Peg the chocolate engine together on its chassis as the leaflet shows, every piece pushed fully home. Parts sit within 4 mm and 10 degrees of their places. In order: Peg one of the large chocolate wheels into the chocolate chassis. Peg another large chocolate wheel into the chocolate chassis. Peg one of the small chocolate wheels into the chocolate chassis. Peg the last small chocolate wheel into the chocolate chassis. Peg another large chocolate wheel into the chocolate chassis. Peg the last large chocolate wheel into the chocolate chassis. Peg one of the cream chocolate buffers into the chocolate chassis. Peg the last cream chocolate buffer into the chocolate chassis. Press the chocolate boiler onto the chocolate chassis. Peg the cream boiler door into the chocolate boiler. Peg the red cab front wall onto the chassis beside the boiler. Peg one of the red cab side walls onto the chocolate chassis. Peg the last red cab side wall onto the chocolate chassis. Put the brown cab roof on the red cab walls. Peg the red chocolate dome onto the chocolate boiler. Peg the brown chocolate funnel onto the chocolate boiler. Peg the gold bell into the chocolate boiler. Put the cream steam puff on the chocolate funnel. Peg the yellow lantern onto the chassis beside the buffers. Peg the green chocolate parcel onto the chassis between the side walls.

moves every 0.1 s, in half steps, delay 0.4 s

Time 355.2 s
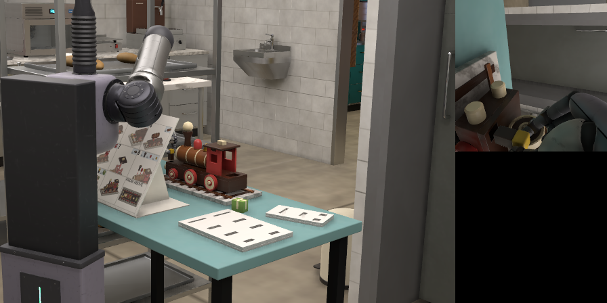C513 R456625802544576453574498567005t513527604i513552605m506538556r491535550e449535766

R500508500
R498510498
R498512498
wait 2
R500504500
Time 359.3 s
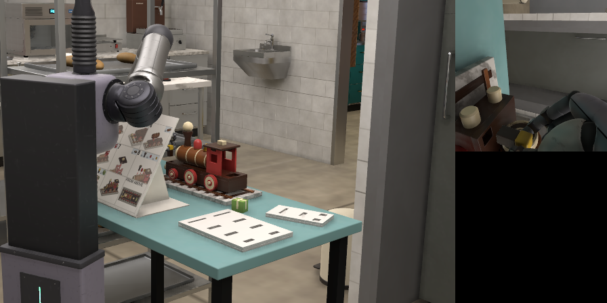C513 R456625803546576454571499571005t513527604i513551605m506538556r491535550e449535765

R500502498
R500504498498500498500
R500504498t500505499
hold
R500502500
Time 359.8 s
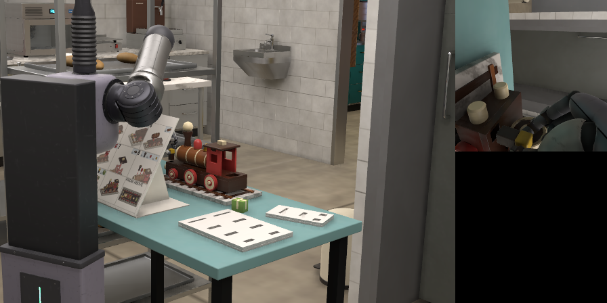C513 R456626803546576454571500571005t513527604i513551605m506538556r491535550e449535765

hold
hold
hold
R500500498
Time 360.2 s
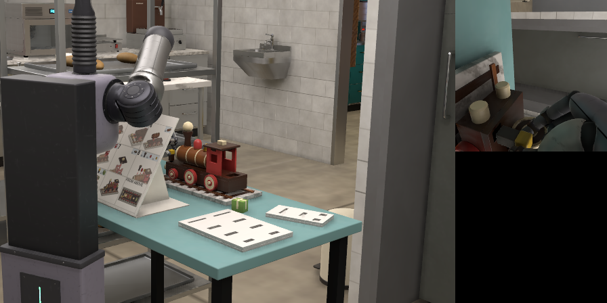C513 R456627802546575453571500571005t513527605i513551605m506538556r491535550e449536766

R500504500
R500508500502500498500
R498510500
R498508498
R498504498500500500500
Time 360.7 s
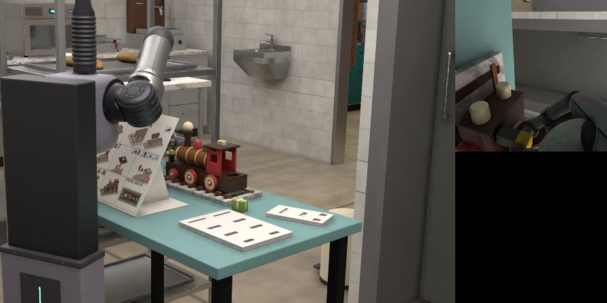C513 R456627802546575453571500571005t513527605i513551605m506538556r491535550e449536766

hold
hold
hold
R500506500
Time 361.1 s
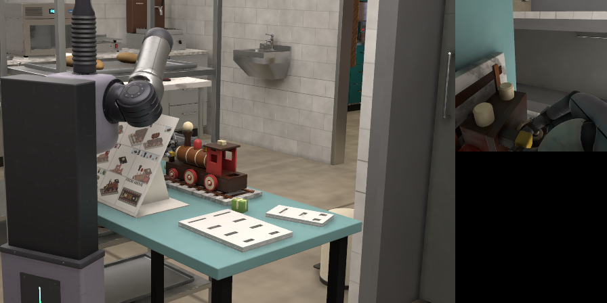C513 R456629802547575454571499571005t513527605i513551605m506538556r491535550e448537767

R500510498
R498510498t499506498i501495499
R498506498t500504499i501496499
Rt500501500i500499500
Rt501499500i500501500
R500500500t501497500i500502500
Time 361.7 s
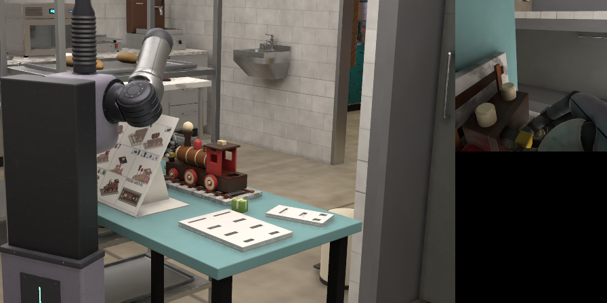C513 R456630802547575453571500571005t513527605i513552605m506538556r491535550e448538767

R500498500t501496500i500503500
Rt501496500i500504500
Rt500496500i500504500m500500502r500499502
Rm500501503r500499504
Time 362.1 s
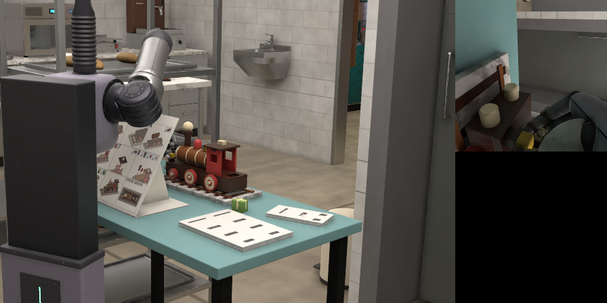C513 R456630802547575454571500571007t512526605i513553606m506538556r491535550e448538767

Rm500499505r500499504
Rr500500503
Ri500501500m499499503r500500502
R498498500
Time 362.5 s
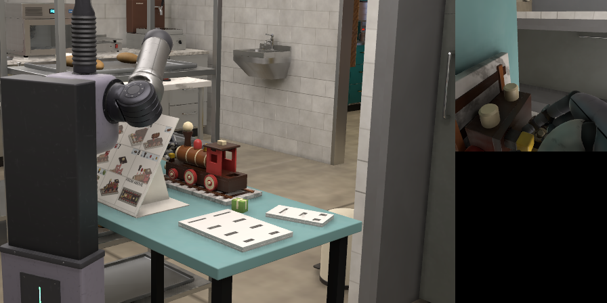C513 R456630803547575453571500571013t513521605i513557605m506537557r491534551e448538767

R495494503m500500501
R489488508m500500501e502502500
R484482513e511506502
R484476520e519508502
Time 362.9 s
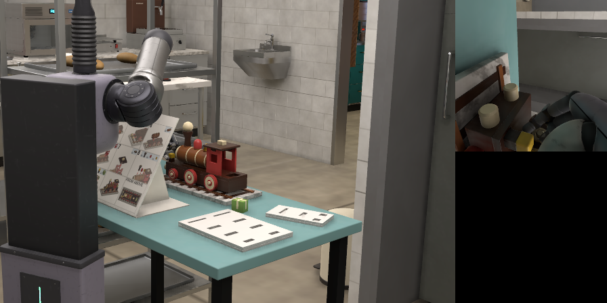C513 R456630803547575454571500571014t513520605i513559605m505536561r491534555e448538767

R492456532e520500498
R503434542500498500500t500496500i500504500e518484488
R515408542505486505500t500487500i500512500e528454468
R521390534511470512500i500512500e545430442
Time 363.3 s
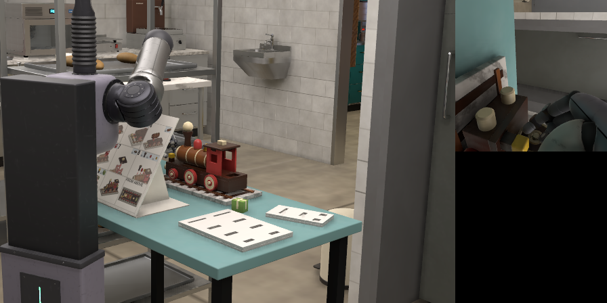C513 R454628805547575454571500571015t513520605i513559606m505536562r491534555e449538767

R529390521514454520500e569416418
R534400507517442525500e590420400
R538410498516436527500e607434386
R540416494514434530500e619456375
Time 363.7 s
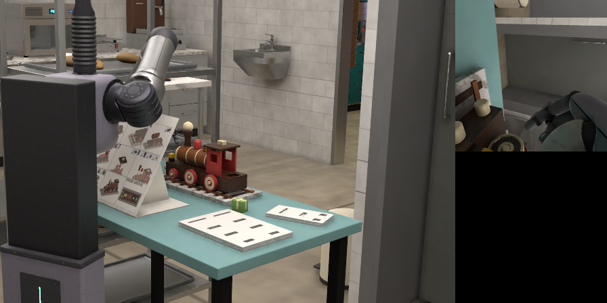C513 R456616811548577458566500575029t513511605i513569606m505536562r491534555e453533763

R545418493510436531500
R546420495508442529500
R536442497506458521500
R520466498
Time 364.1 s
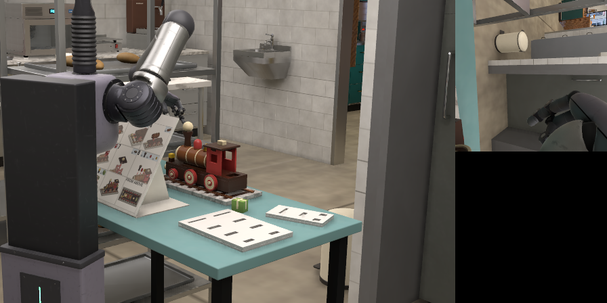C513 R462601813546587481538500592034t513507605i513572606m505536562r491534555e469521746

hold
hold
hold
hold
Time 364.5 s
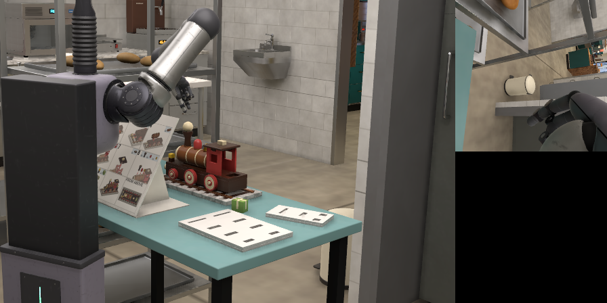C513 R468591813537593495513500599034t513507605i513572606m505536562r491534555e484522731

B500499500
B496492497
B490480491
B483467484
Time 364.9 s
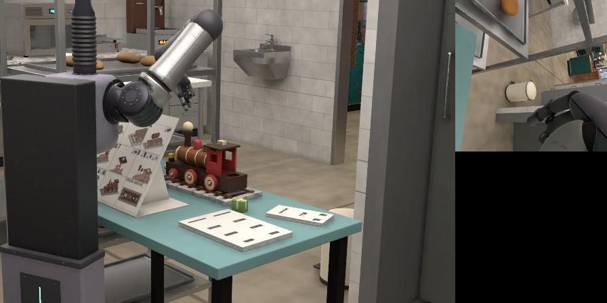C513 R468590813536593496512500599034t513507605i513572606m505536562r491534555e484522730

B478457480
B475451478
B475450477
B477454479
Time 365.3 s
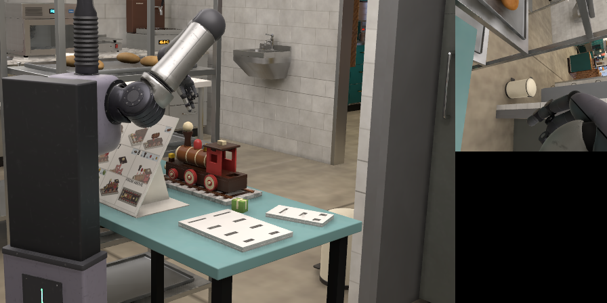C513 R476591805537593494515500599034t513507605i513572606m505536562r491534555e490522721

B481463482
B487475488
B494488494
hold
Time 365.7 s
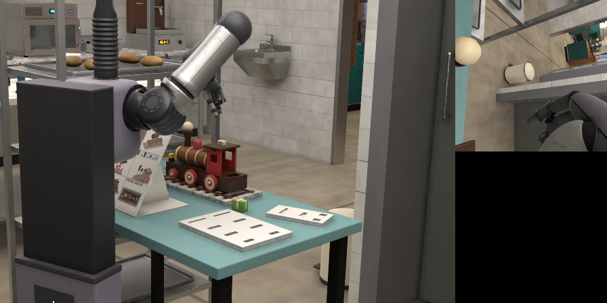C513 R498590779536593493521500598034t513507605i513572606m505536562r491534555e505522696

hold
hold
hold
hold
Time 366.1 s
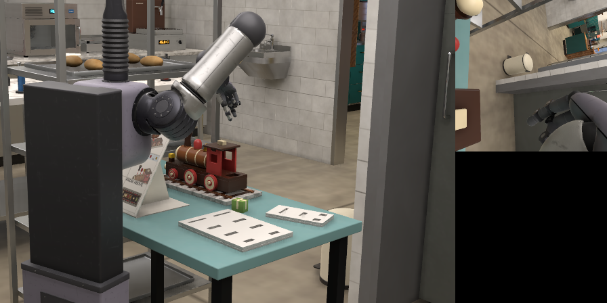C513 R504590771536593492523500597034t513507605i513572606m505536562r491534555e510522687

hold
hold
R504528471502482510500
R513558436502462520500
